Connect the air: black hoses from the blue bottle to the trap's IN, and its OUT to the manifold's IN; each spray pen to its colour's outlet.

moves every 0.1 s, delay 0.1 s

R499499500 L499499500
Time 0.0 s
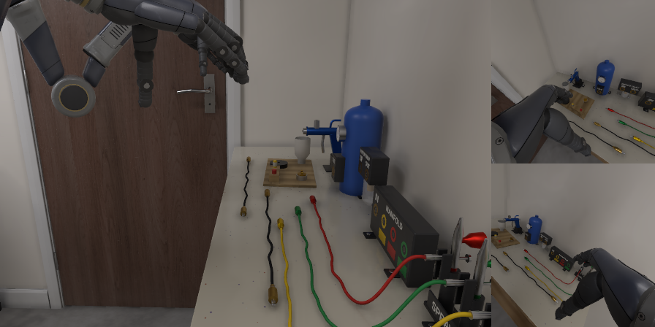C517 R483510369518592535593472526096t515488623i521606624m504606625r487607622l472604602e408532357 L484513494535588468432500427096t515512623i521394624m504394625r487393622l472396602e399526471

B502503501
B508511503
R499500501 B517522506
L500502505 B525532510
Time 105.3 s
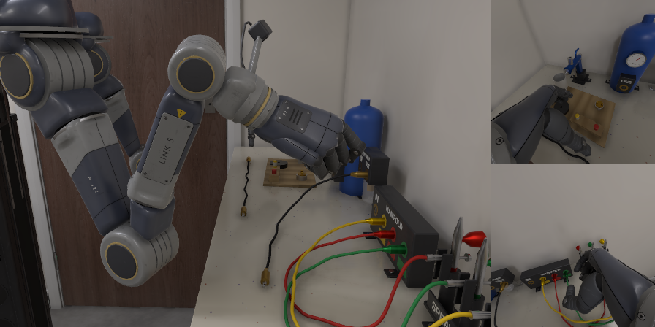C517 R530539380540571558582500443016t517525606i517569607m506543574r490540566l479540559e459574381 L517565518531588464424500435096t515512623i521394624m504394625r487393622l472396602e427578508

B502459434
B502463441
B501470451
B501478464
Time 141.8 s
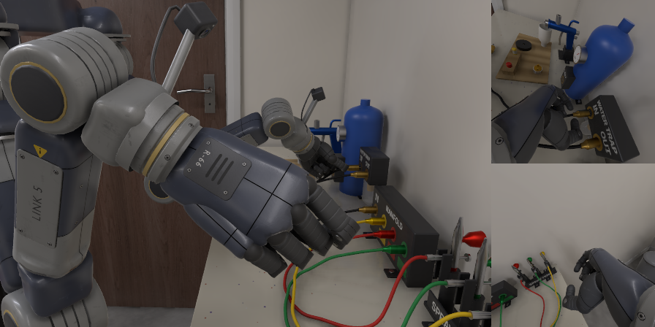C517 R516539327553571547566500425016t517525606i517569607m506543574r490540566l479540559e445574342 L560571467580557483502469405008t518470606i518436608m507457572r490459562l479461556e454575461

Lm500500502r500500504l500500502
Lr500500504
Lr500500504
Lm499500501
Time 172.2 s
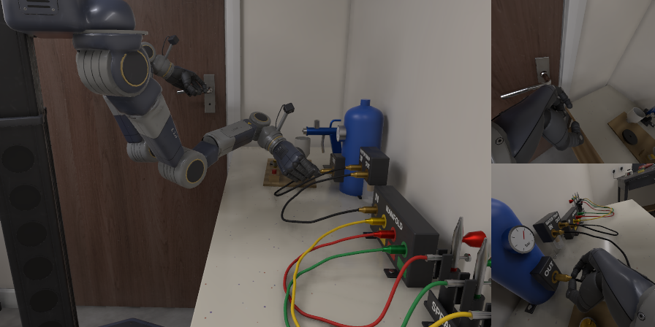C517 R550583496581559494493500400000t517537607i519554609m507544565r490542558l478541553e461569470 L463539579567571477468500405017t517476606i517431608m507457574r490460567l479461560e418578546

R505497499
R506497499t505527479i507474478m500500499
hold
R506499499t505528478i507473476r500501499l500501499
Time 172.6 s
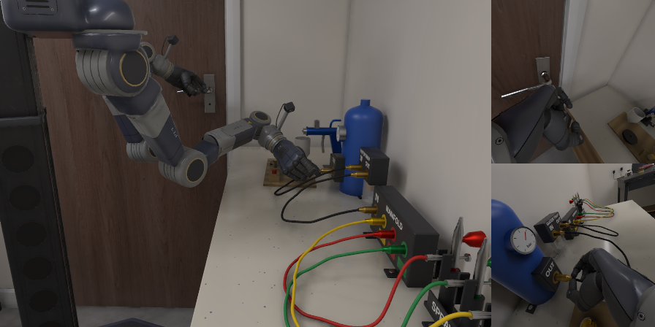C517 R550582497580559494493499400000t517537607i519554609m507544564r490542558l478541553e461568470 L462539579567571477468500405017t517476606i517431608m507457574r490460567l479461560e418578546

hold
Rt505528477i507472475
Rt506529476
Ri508471474m500500499
R507499499
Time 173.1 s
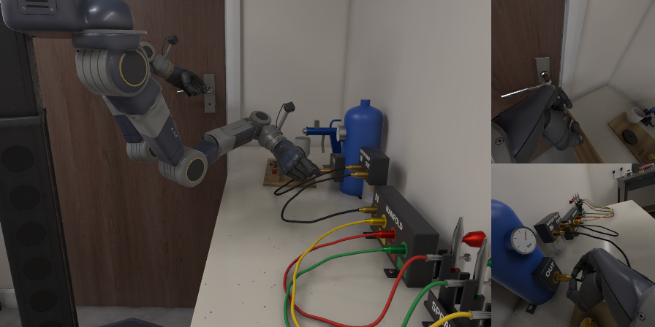C517 R550582497580559494493500400000t517537607i519555609m507544564r490543557l478542552e461568470 L462539579567571477468500405017t517476606i517431608m507457574r490460567l479461560e418578546

R510499500t506530475i508471473r500500499
R511500500
Rt506530474i508470472m500501499
R506499499
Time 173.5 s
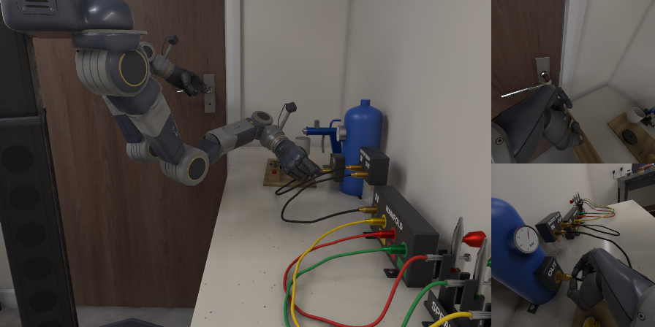C517 R551582497580559494493499400000t516539607i518556609m507544563r490543556l478542552e462568471 L462539579567571477468500405017t517476606i517431608m507457574r490460567l479461560e418578546

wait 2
R504499498
R501499498
R500499498
hold
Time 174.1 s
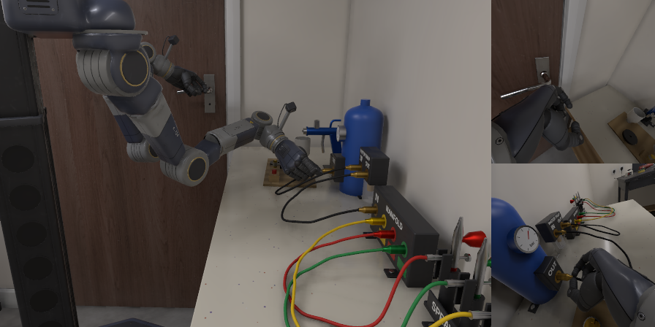C517 R551582497581559494493500400000t516539607i518557608m507545562r490543556l478542552e462568471 L463539579567571477468500405017t517476606i517431608m507457574r490460567l479461560e418578546

hold
R500499498l500500499
Rt506524480i507473478m500499502r500500501l500499500
R499498498500501500500t503508492i503489491m500499505r500500503l501498503
R497495499t501491499i499508498m500499510r500498509l501499505
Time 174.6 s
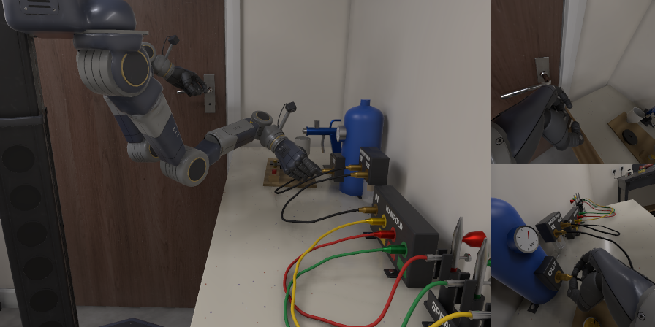C517 R551582497581559494493500400000t516539607i518556609m507545564r490543557l478541551e462568471 L463539579567571477468500405017t517476606i517431608m507457574r490460567l479461560e418578546

R493489499500500500500t500486499i498514499m499500506l501498507
R489483499500498500500t500484501i498516501m499501504r500499506
R484478498499496502500t500492501i499507501m500500502
R481474497499494504500m500499503l500500501
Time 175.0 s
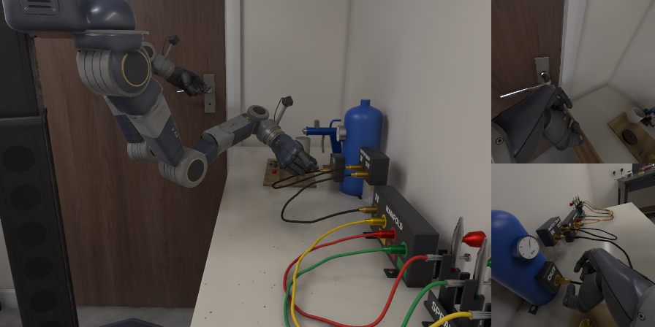C517 R548577497580560495495499400018t517524606i517570607m506544572r490541566l479539559e461568470 L463539579567571477468500405017t517476606i517431608m507457574r490460567l479461560e418577546

R479471497499490506500t500501500
R477471495499487508500
R476471494498486509500e489506497
R476471494498485509500e485502504
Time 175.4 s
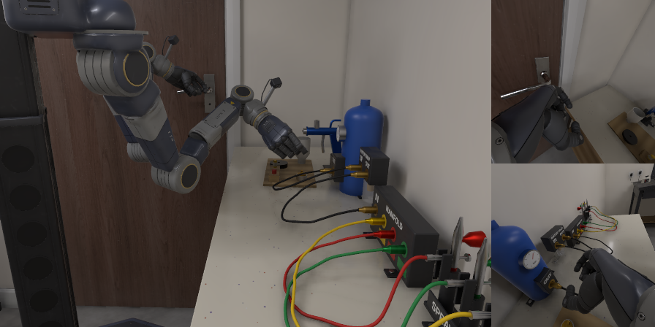C517 R538565496573567507511498401017t517524606i517570608m506543574r490541566l478539559e457572467 L463539579567571477468500405017t517476606i517431608m507457574r490460567l479461560e418578546

R476471494498484510500e484499509
R477471494498484510500e485495513
R480474495498486509500e487493515
R483478496498488507500e490492515
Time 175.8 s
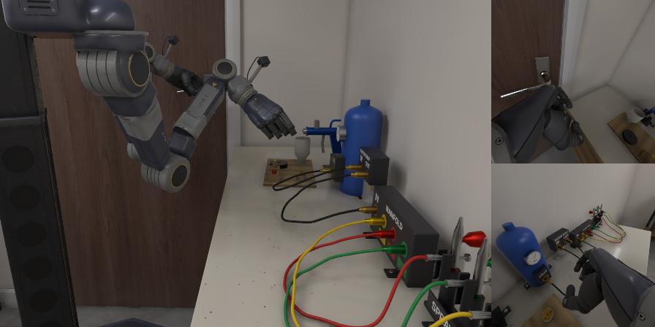C517 R527553494559578521535499406017t517525606i517570608m506543574r490541566l478539559e450572470 L463539579567571477468500405017t517476606i517431608m507457574r490460567l479461560e418578546

R487485496498491505500e493493511
R492490497499495503500e495495508
R496495498500498502500
hold
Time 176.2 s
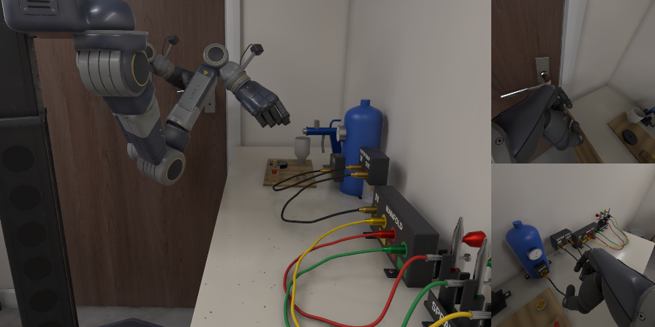C517 R522547493551582526545500411017t517525606i517570608m506543574r490541566l478539559e447569475 L463539579567571477468500405017t517476606i517431608m507457574r490460567l479461560e418578546

R500500499500500500500
hold
hold
hold
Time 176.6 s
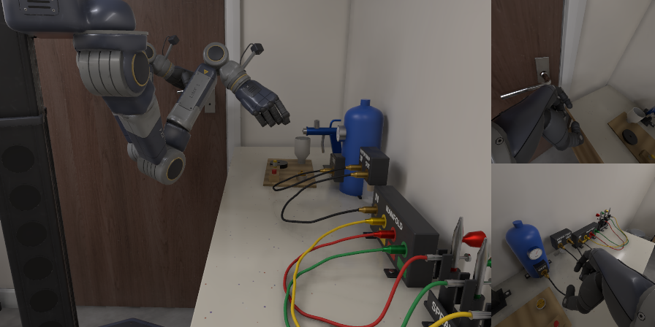C517 R522547493551582526546500411017t517525606i517570608m506543574r490541566l478539559e447568476 L463539579567571477468500405017t517476606i517431608m507457574r490460567l479461560e418578546

hold
hold
hold
hold
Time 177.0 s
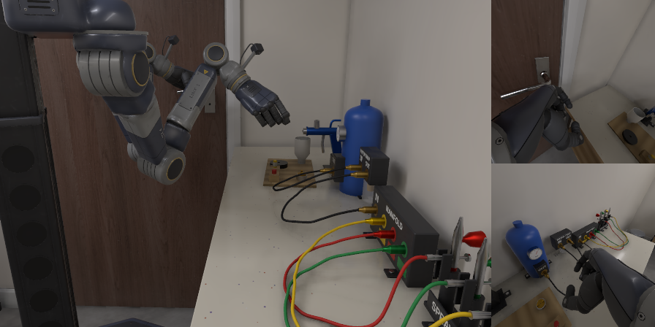C517 R522547493551582526546500411017t517525606i517570608m506543574r490541566l478539559e447568476 L463539579567571477468500405017t517476606i517431608m507457574r490460567l479461560e418578546

hold
hold
hold
hold
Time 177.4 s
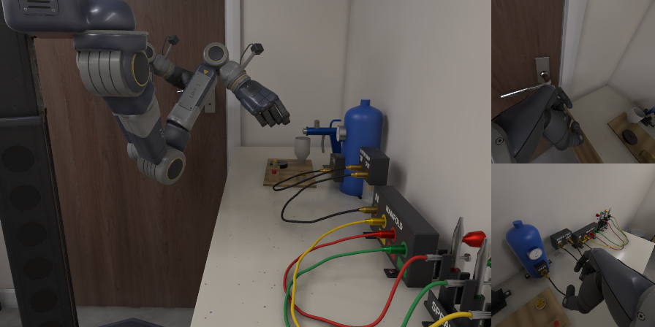C517 R522547493551582526546500411017t517525606i517570608m506543574r490541566l478539559e447568476 L463539579567571477468500405017t517476606i517431608m507457574r490460567l479461560e418578546

done
